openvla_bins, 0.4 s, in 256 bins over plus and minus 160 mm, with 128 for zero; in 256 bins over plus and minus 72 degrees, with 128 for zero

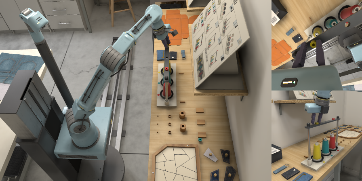R 167 -246 1391, 41 69 59, -43 72 -54, 26. Base. Camera 1169, -10 -63 -77

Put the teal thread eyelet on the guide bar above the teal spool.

126 125 122 128 128 128 93 128 128 128
